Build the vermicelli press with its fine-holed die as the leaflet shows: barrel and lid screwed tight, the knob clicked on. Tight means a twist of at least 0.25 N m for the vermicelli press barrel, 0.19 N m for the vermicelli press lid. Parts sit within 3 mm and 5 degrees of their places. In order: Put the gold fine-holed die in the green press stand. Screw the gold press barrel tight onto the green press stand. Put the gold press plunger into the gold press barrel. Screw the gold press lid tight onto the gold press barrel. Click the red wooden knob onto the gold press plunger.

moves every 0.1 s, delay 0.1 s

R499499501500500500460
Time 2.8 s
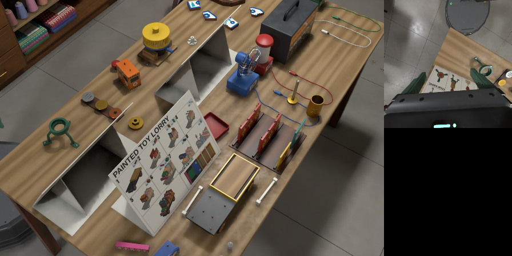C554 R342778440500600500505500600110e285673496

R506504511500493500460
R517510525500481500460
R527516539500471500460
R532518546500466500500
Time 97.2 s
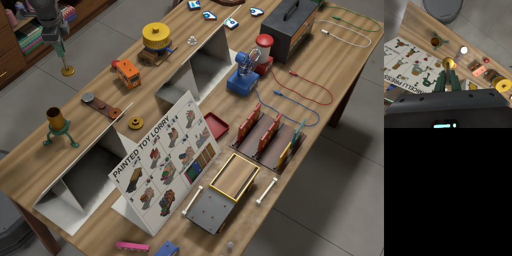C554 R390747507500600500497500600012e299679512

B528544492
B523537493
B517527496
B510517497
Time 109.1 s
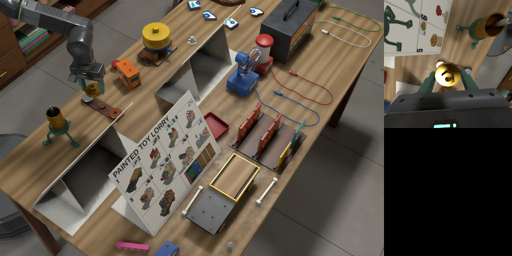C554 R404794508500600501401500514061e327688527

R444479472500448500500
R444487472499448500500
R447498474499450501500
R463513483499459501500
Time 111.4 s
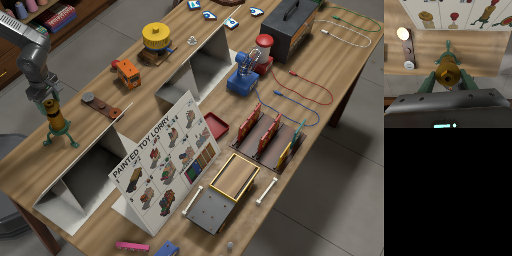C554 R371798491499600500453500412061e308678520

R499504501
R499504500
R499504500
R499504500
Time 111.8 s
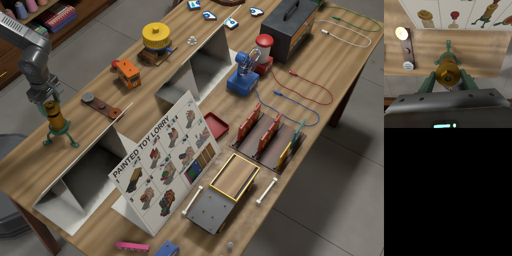C554 R371800491499600500453500412061e309679520

R499504501
R499505501
R499504500
hold
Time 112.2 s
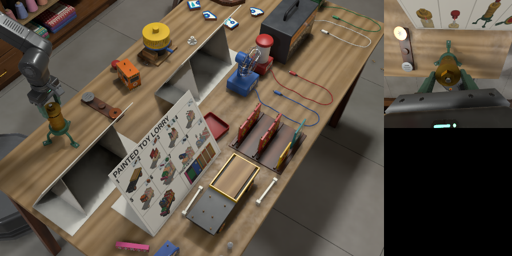C554 R371803491499600500453500412061e311679520

hold
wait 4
R499500501
R498502501
R498503501
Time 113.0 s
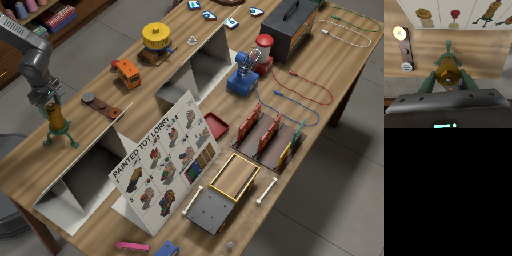C554 R371803491500600500453500412061e311680520

R499503500
R499503500
R499503501
R499502501
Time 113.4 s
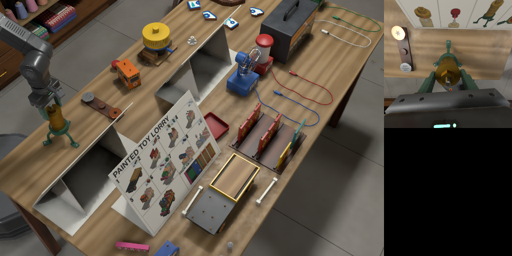C554 R371805491500600500453500412061e313680519

hold
hold
R499501501500524500500
R499501501500549500500
R499501501500559500500
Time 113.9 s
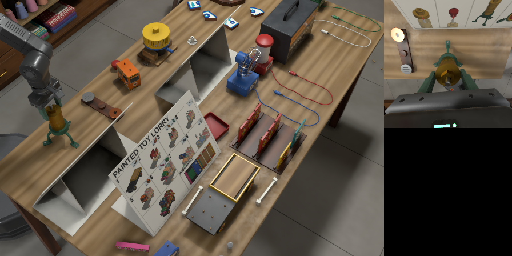C554 R371805491500600500442500419061e313680519

R499501501500560500500
R499501501500560500500
R499501501500560500500
R499501501500560500500
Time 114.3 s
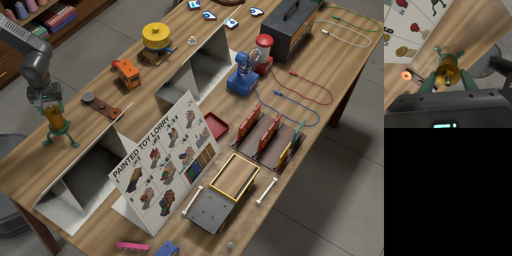C554 R371805491500600500402500481061e313680519

R499501501500560500500
R499501501500561500500
R499501501500561500500
R499501501500560500500
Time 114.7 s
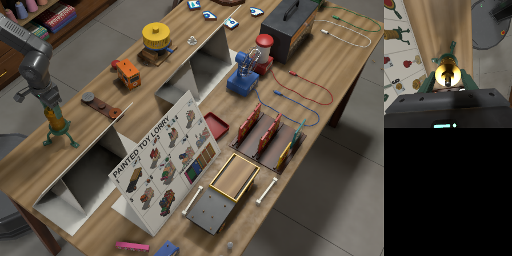C554 R371805491500600500430500571061e313680519

R499501501500560500500
R499501501500560500500
R499501501500560500500
R499501501500560500500
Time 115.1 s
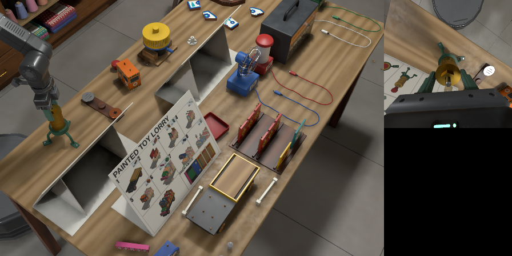C554 R371805491500600500499500600061e313680519

R499501501500560500500
R499501501500561500500
R499501501500561500500
R499501501500560500500
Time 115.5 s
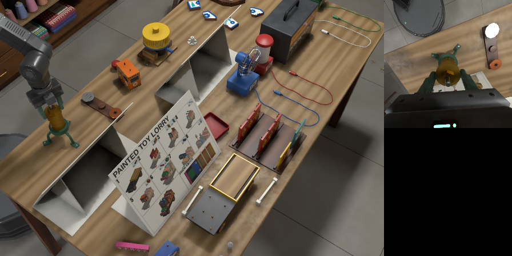C554 R371805491500600500583500556061e313680519

R499500501500560500500
R499500501500560500500
R499500501500560500500
R499500501500560500500
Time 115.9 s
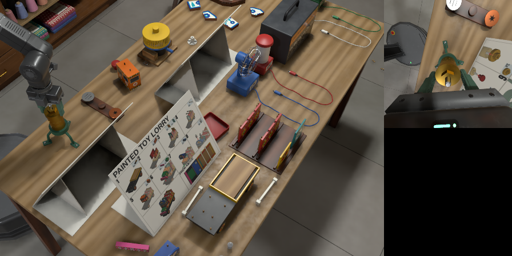C554 R371806491500600500598500482061e313680519

R499500501500560500500
R499500501500559500500
R499500501500555500500
R499500501500535500500
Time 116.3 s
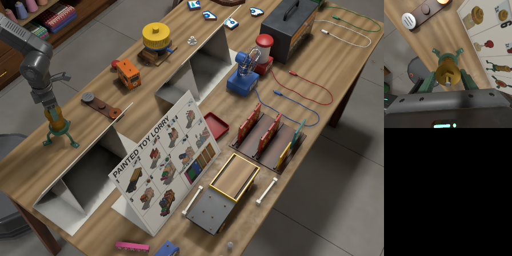C554 R371806491500600500539500408061e313680519

R499500501500514500500
hold
hold
R499499501
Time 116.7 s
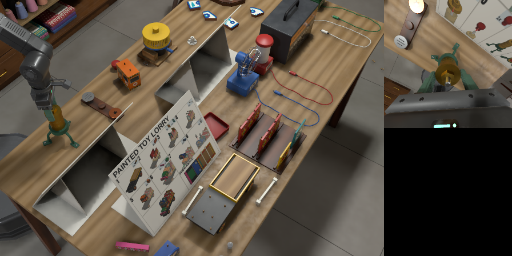C554 R371806491500600500508500400061e313680519

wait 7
R499499501500500500515
R499499501500500500509
hold
hold
hold
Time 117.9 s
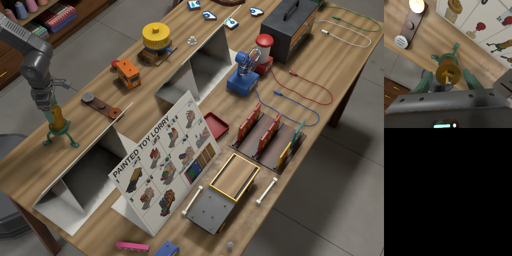C554 R371806491499600500508500400076e313680519

hold
hold
hold
hold
R499500500500484500500
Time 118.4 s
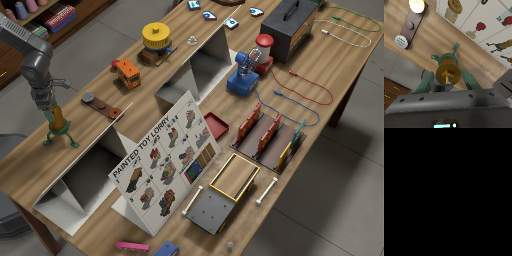C554 R371806491499600500508500400070e313680519

R499501500500461500500
R499500500500445500500
R499500501500441500500
R499499501500440500500
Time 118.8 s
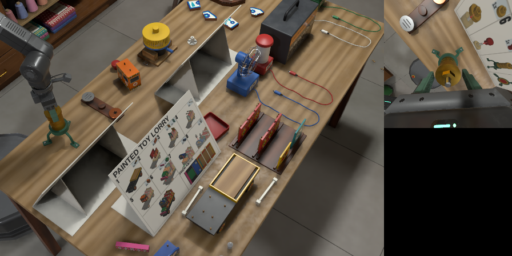C554 R371806491499600500553500415070e313681519

R499499500500440500500
R499499500500440500500
R499499500500440500500
R499499501500440500500
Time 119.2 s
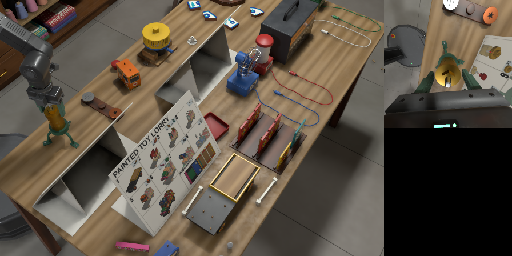C554 R371806491500600499599500488070e313680520

R499499500500441500500
R499499500500441500500
R499499500500440500500
R499499501500440500500
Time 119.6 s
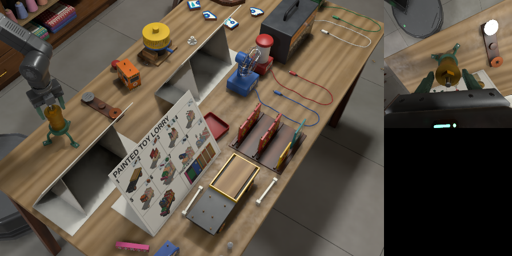C554 R371806491500600499573500568070e313680520

R499499501500440500500
R499499501500440500500
R499499500500440500500
R499499500500441500500
